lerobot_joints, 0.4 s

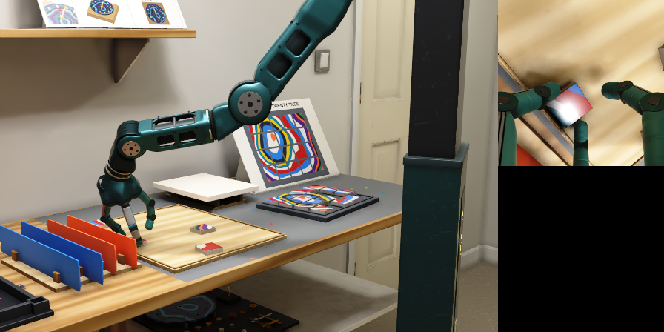R joints -23 30 50 -27 -57 -159, 537 112 37, -14 -31 -94, -98 -8 17, 56, tips 0 -37 152, 32 18 153, -32 18 153. Torso joints 788. Base. Camera -233 1374 479, 35 -92 -19, -93 -36 0
{"j1.pos": -22.9, "j2.pos": 30.2, "j3.pos": 50.1, "j4.pos": -26.6, "j5.pos": -56.7, "j6.pos": -159.3, "grip.pos": 38, "thumb_x.pos": 0.0, "thumb_y.pos": -36.5, "thumb_z.pos": 152.1, "index_x.pos": 31.6, "index_y.pos": 18.2, "index_z.pos": 152.6, "middle_x.pos": -31.7, "middle_y.pos": 18.3, "middle_z.pos": 152.6, "t1.pos": 787.6, "forward.pos": 0.0, "left.pos": 0.0, "turn_left.pos": 0.0}

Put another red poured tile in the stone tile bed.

{"j1.pos": -23.0, "j2.pos": 30.0, "j3.pos": 50.4, "j4.pos": -26.5, "j5.pos": -56.8, "j6.pos": -159.4, "grip.pos": 30, "thumb_x.pos": 0.0, "thumb_y.pos": -27.5, "thumb_z.pos": 152.2, "index_x.pos": 31.2, "index_y.pos": 18.6, "index_z.pos": 152.7, "middle_x.pos": -23.7, "middle_y.pos": 13.3, "middle_z.pos": 152.6, "t1.pos": 787.6, "forward.pos": 0.0, "left.pos": 0.0, "turn_left.pos": 0.0}
